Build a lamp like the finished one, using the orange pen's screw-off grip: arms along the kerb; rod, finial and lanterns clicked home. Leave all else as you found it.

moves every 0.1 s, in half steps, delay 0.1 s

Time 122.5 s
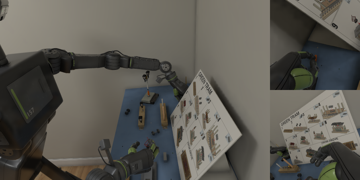C530 R487623373510535593599499490030t515524624i524569625m506569626r490540566l479539559e405601278 L540651474495600508420491560000t533422595i529388621m505460564r490463559l478463555e452581489

L496490500502498501500i499503501
L495490497500494500500i499502501
L494492495501488498500i499500500
L490496493501480498500i500499500e493486519
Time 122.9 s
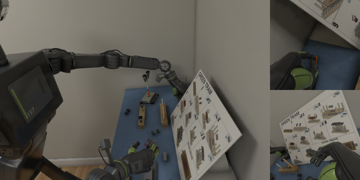C530 R488623373510536593599499490030t515524624i524569625m506569626r490540566l479539559e405601278 L540650475494599508419491558000t533422595i528392622m505460564r490463559l478463555e451580491

L487496489501472498500e489486521
L487496487501468498500i501499500e488486519
L487496482500466500500
L487496482498464499500
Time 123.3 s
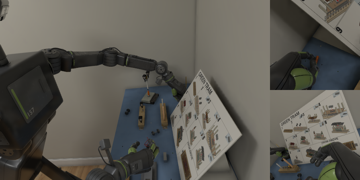C530 R487623373510536593599499490030t515524624i524569625m506569626r490540566l479539559e405601278 L538650473494599508409491541000t533422595i528391622m505460564r490463559l478463555e449577496

L488498483499462497500
L491496482501462498500
L492496480501464498500
L494496481499468497500
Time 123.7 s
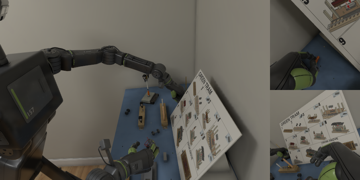C530 R487623373510536593599499490030t515524624i524569625m506569626r490540566l479539559e405601278 L535650469493600506401492515000t533422595i529390622m505460564r490463559l478463555e448575498

L495498484499474497500
L495498488500480500500
L496498494500488500500
hold
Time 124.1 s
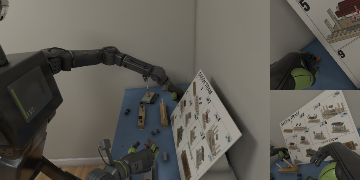C530 R487623373510535593599499490030t515524624i524569625m506569626r490540566l479539559e405601278 L535650466493600504400493494000t533422595i529390622m505460564r490463559l478463555e448576497

hold
hold
hold
L498496499
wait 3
L495498497
L490500497
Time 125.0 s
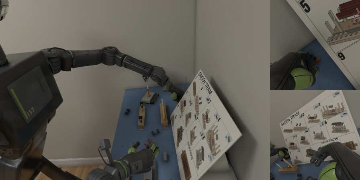C530 R487623373510535593599499490030t515524624i524569625m506569626r490540566l479539559e405601278 L535649465493600504400494493000t533422595i529390622m505460564r490463559l478463555e448576496

L492504498
L496506500
L500504500500502500500
L499500502500504500500
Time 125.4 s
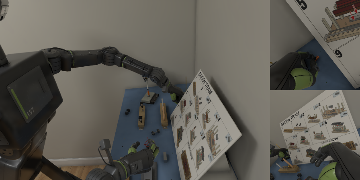C530 R487623373510536593599499490030t515524624i524569625m506569626r490540566l479539559e405601278 L534651465493600504400494493000t533422595i529390622m505460564r490463559l478463555e448577497

L498500504500510500500
L498500508500516500500
L501498512500522500500i500500499
L500500513499526502500
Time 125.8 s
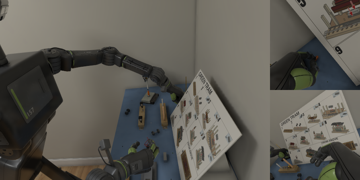C530 R487623373510535593599499490030t515524624i524569625m506569626r490540566l479539559e405601278 L534651466494600504400494500000t533422595i529390622m505460564r490463559l478463555e447577497

L502500514499528502500
L504498513499528502500
L504498513500530500500i499500500e504494497
L504498513500530500500e505500494
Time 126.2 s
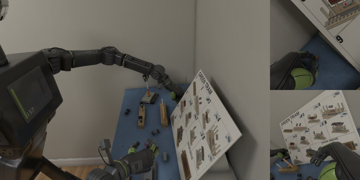C530 R487623373510536593599499490030t515524624i524569625m506569626r490540566l479539559e405601278 L535651470494600505402493521000t533422595i529390621m505460564r490463559l478463555e447576498

L505496512500530500500i500500501e504508491
L506498510500528500500
L504498509500524500500i500502501
L504498506500518500500i500501501
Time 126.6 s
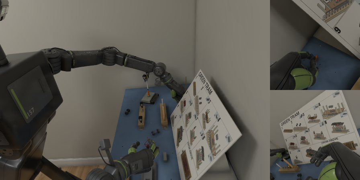C530 R487624373510536593599499490030t515524624i524569625m506569626r490540566l479539559e405601278 L537651473496600506409494542000t533422595i529390621m505460564r490463559l478463555e448577497

L503496504500512500500
L499492502500508500500
L497490501
L498486499503498499500i500500499
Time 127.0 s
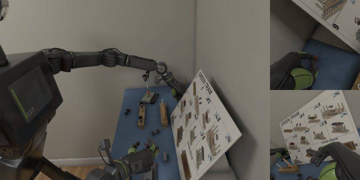C530 R488623373510536593599499490030t515524624i524569625m506569626r490540566l479539559e405601278 L538651474496600506414494551000t533422595i529390622m505460564r490463559l478463555e449579495

L499480497505492498500
L500480496509488496500
L504478491513484491500
L511478487519480489500
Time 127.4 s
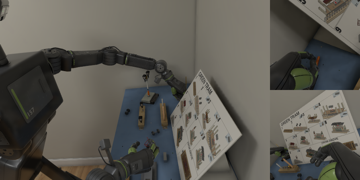C530 R487623373510536593599499490030t515524624i524569625m506569626r490540566l479539559e405601278 L538648474498600509412493546000t533422595i529391621m505460564r490463559l478463555e448576497

L520486479520476487500
L530492472520474487500
R498498499 L535500470520476487500e537500453
L535508470517478488500
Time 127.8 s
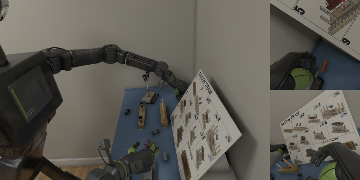C530 R487623373510536593599499490030t515524624i524569625m506569626r490540566l479539559e405601278 L543645470503597523405496530000t533422595i529390621m505460564r490463559l478463555e451573494

L530508477512484490500
L520508483507490495500
L508502493504494497500
L499498497
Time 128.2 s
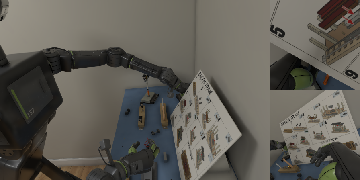C530 R488623373510535593599499490030t515524624i524569625m506569626r490540566l479539559e405601278 L550647465506594533402500518000t533422595i529390621m505460564r490463559l478463555e457575484

hold
hold
L498498499
hold
hold
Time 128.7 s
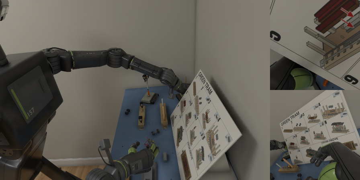C530 R487623373510535593599499490030t515524624i524569625m506569626r490540566l479539559e405601278 L550647465506594533401500517000t533422595i529390621m505460564r490463559l478463555e458575484

Lt499506508i498500501
Lt497528524i494501502m501499503r500499501
Lt491557531i491503503m501499505r500499503l501499501
Lt487572522i489504502m501498508r500498506l501499503
Lt485563506
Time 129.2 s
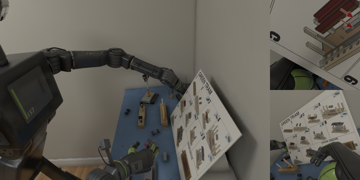C530 R487623373510535593599499490030t515524624i524569625m506569626r490540566l479539559e405601278 L550647465506594533401500517007t530447617i523390623m506459567r490462560l478463555e458575484

Lt490540496m500498505
Ll500500501
Lt498507498r500499501l500500501
hold
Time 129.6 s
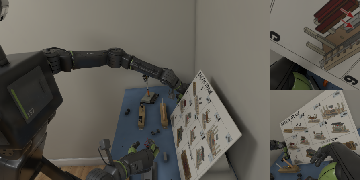C530 R487623373510535593599499490030t515524624i524569625m506569626r490540566l479539559e405601278 L550647465506594533401500517069t516510623i515394624m506457574r490461565l478462558e458575484

Ll501499501
Lr500500501
hold
Lt500487502i500514502
L497498501500496500500t500484500i500517499
L497500501498492499500t500486499i500515497
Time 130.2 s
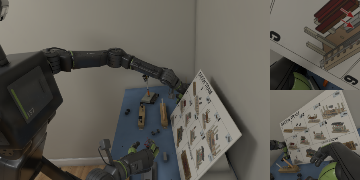C530 R487623373510535593599499490030t515524624i524569625m506569626r490540566l479539559e405601278 L550647465506594533401500517068t515510624i515397624m506457574r490460566l479461559e458575484

L496502500496486500500t500491494i500513486
L495504502495482502500t500489487i500512484
L496504503494482499500t501489485i501510488
L497504501494482499500t501489488i502510495
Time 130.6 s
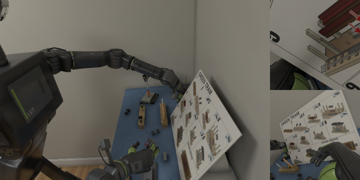C530 R487623373510535593599499490030t515524624i524569625m506569626r490540566l479539559e405601278 L550648465502595531400500507038t516491619i516420613m506457574r490460566l479461559e458576482

L496502500497486501500t501488494i501510499
L496500500498492499500i501511500
Lt501490499i500505500
Lt500499499i500501499
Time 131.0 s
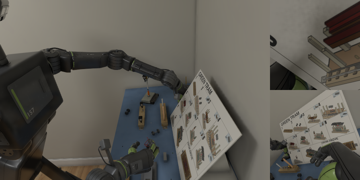C530 R487623373510535593599499490030t515524624i524569625m506569626r490540566l479539559e405601278 L550649466500596528400501496017t517477607i517432608m506457574r490460566l479461559e459577481

Lt500497498i501506497m500500498r500500498l500500499
Lt500501500i500502500m500499500r499500500l500500501
Lt500498501i500501501m500500501
Lt500497500i500502500m500500501l500500501
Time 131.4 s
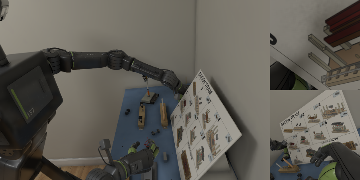C530 R487623373510535593599499490030t515524624i524569625m506569626r490540566l479539559e405601278 L549649466500596528400501496011t517473606i518438606m506457573r490460565l479461559e459577481

Lt500499500i500499500m500500501
Lr501500500
Lt501499500
hold
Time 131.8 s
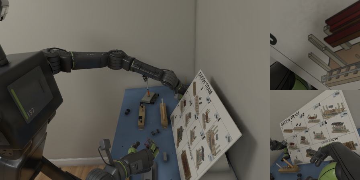C530 R487623373510535593599499490030t515524624i524569625m506569626r490540566l479539559e405601278 L550649466500596528400501496010t517471606i518436607m506457574r490460566l479461560e459577481

Lt500499500
hold
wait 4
L497510501
L496522500
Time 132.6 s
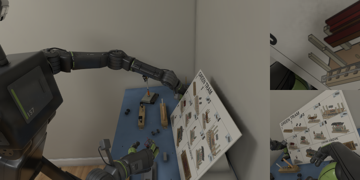C530 R487623373510535593599499490030t515524624i524569625m506569626r490540566l479539559e405601278 L550650466500596528400501496009t517470606i518436607m506456574r490460566l479461560e459578481

L496526500
L496524498500500500500
L496518500
L498510499
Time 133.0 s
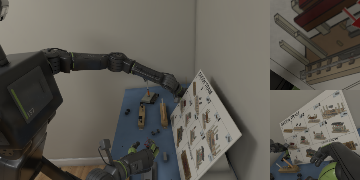C530 R487623373510536593599499490030t515524624i524569625m506569626r490540566l479539559e405601278 L549655466499596528400500496009t517470606i518436607m506456574r490460566l479461560e459580479

L498506499
L496506498
hold
L496504500i500500501
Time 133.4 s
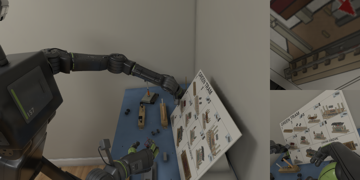C530 R487623373510535593599499490030t515524624i524569625m506569626r490540566l479539559e405601278 L549657466500596528400501496009t517470606i518436607m506456574r490460566l479461560e459582478

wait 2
L496502500t500495500i500504501
L496500500
hold
Li500504500
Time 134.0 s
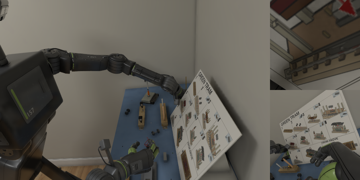C530 R487623373510535593599499490030t515524624i524569625m506569626r490540566l479539559e405601278 L549657466500596528400501496005t517467606i518438607m506456574r490460566l479461560e459582478

Lt500499500i500504500
Lt500503501i500504501
Lt500504500i500504501
Li500504501
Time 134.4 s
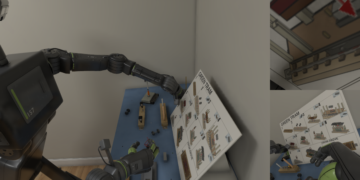C530 R487623373510535593599499490030t515524624i524569625m506569626r490540566l479539559e405601278 L549657466500596528400501496001t517466606i518442607m506456574r490460566l479461560e459582478

Li500505500
L496502500i500505500
Lt500498499i500501499m500500499r500500499l500500499
Lt501495499i501502499m500500497r500500497l500500497
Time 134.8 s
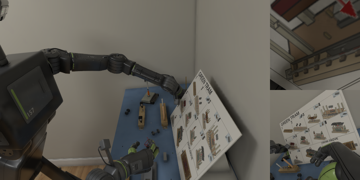C530 R487623373510535593599499490030t515524624i524569625m506569626r490540566l479539559e405601278 L550657466500596528400501496002t517469606i519447608m506457574r490460566l479461560e459581478

L494496499l501500497
L496488500m500500497r500500497
L497484501i500504498m500500497r500500497l501499497
L496482500497500501500t500499499i500503498m500500497
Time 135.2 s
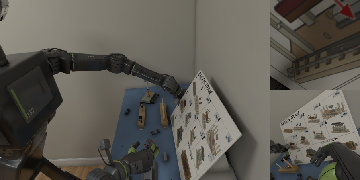C530 R487623373510535593599499490030t515524624i524569625m506569626r490540566l479539559e405601278 L549656466500596528400501496000t518466606i520446608m506456571r491460563l479461557e459581479

L491480500491502500500m500500497
L487476503485506499500r499499499l500500499e492484530
L487472504482508500500i500503499
L485472504482506500500
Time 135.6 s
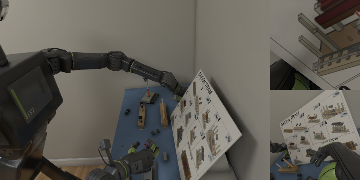C530 R487623373510535593599499490030t515524624i524569625m506569626r490540566l479539559e405601278 L548652466500598522400500498000t518466606i519447608m507456568r490460561l479460555e457578484

L486480502482506500500
L490484502487504500500
hold
L496494498
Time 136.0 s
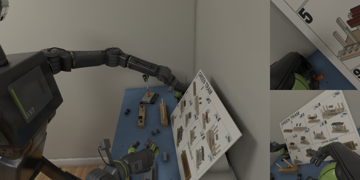C530 R487623373510536593599499490030t515524624i524569625m506569626r490540566l479539559e405601278 L546648466501600510400501503000t518466606i519447608m507456567r490459560l479460554e453576490

hold
L498496499498500499500
hold
L496498500500500500500
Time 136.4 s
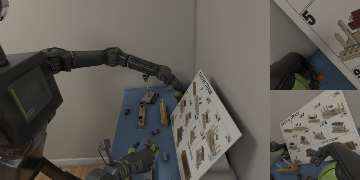C530 R487623373510535593599499490030t515524624i524569625m506569626r490540566l479539559e405601278 L546648466501600509400501503000t518466606i519447608m507456567r490459560l479460554e453576491

hold
L498496499
L498482499497496496500
L500466500494492495500
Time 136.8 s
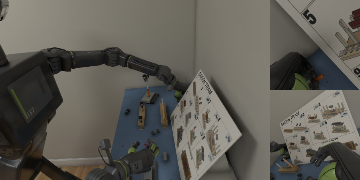C530 R487623373510535593599499490030t515524624i524569625m506569626r490540566l479539559e405601278 L545647466501600508400501502000t518466606i519447608m507456567r490459560l479460554e453576491

L504450502489488490500
L509438500485484486500
L513434500482482482500
L515438501480480481500
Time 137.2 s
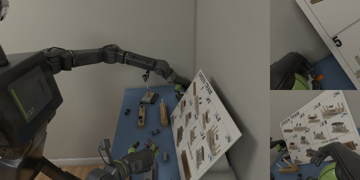C530 R487623373510535593599499490030t515524624i524569625m506569626r490540566l479539559e405601278 L548636466510600499401509491000t518466606i519447608m507456567r490459560l479460554e450574495

L518444500479478480500
L518450500480478481500e496490507
L518456500481480484500e498494504
L515462501483482485500
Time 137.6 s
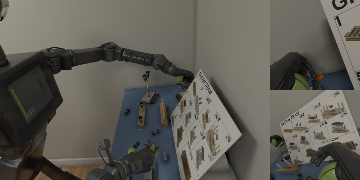C530 R487624373510536593599499490030t515524624i524569625m506569626r490540566l479539559e405601278 L552624466525596487406521473000t518466606i519447608m507456567r490459560l479460554e448572498

L509474500489486490500
L504482500493492492500
L503490499
hold
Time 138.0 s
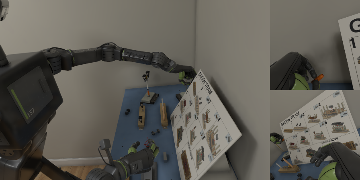C530 R487623373510535593599499490030t515524624i524569625m506569626r490540566l479539559e405601278 L555619466533592481410525463000t518466606i519447608m507456567r490459560l479460554e448572499

hold
L497496496
L496496498500498500500
L496494504497496496500
L495492511493492492500
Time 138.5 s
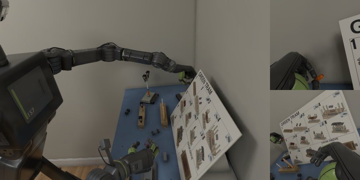C530 R487623373510536593599499490030t515524624i524569625m506569626r490540566l479539559e405601278 L555619466533592481411525463000t518466606i519447608m507456567r490459560l479460554e448572499

L496490518487488489500
L494488521485484486500
L494486521482480482500
L495486520479478480500
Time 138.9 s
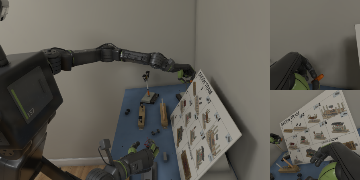C530 R487623373510536593599499490030t515524624i524569625m506569626r490540566l479539559e405601278 L555617470542588477416528453000t518466606i519446608m507456567r490459560l479460554e444574502

L493486519479476480500
L494486517479476480500
L495488515479478480500
L493488514479478480500
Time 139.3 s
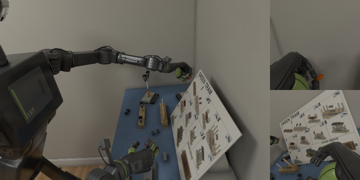C530 R487623373510536593599499490030t515524624i524569625m506569626r490540566l479539559e405601278 L555615474559576473431530434000t518466606i519446608m507456567r490459560l479460554e440578504

L493488514479476480500
L496488513479476480500
L496490513479478479500e498516495
L494490513479478479500
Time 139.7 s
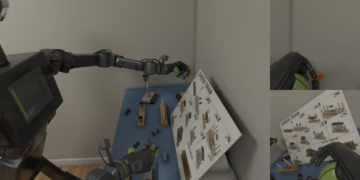C530 R487623373510536593599499490030t515524624i524569625m506569626r490540566l479539559e405601278 L554612477574562473448527419000t518466606i519447608m507456567r490459560l479460554e438583504

L494490513479478480500
L496490513479478480500
L495490515480478481500
L495492515479476480500
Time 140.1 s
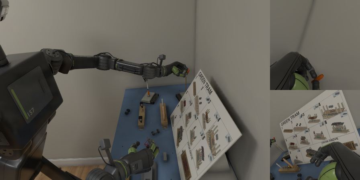C530 R487623373510536593599499490030t515524624i524569625m506569626r490540566l479539559e405601278 L554610481586545478466519408000t518466606i519447608m507456567r490459560l479460554e437587503

L496498516479476480500e498544472
L496504518480478481500e495558466
L495514515482480482500e496556462
L496518509484482483500e500550460
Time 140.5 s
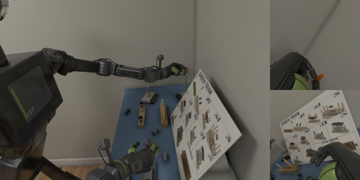C530 R487623373510536593599499490030t515524624i524569625m506569626r490540566l479539559e405601278 L554609485595529487485507401000t518466606i519447608m507456567r490459560l479460554e436595498

L496516503487486487500e500538464
L496514498492490494500e502526474
L496506498497494496500e503512486
hold
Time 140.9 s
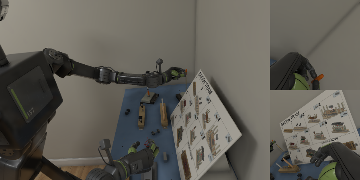C530 R487624373510536593599499490030t515524624i524569625m506569626r490540566l479539559e405601278 L554613487598520495496498400000t518466606i519447608m507456567r490459560l479460554e436604491

hold
hold
L498500499e499506493
L496504498e496512489
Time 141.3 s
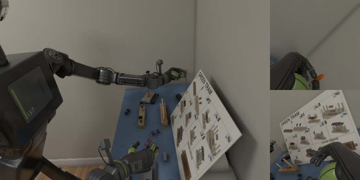C530 R487623373510536593599499490030t515524624i524569625m506569626r490540566l479539559e405601278 L554613487598519496497498400000t518466606i519447608m507456567r490459560l479460554e436604491

L496506498e496514489
L496504498e498512490
L498502499e499506493
L498498499e500502496
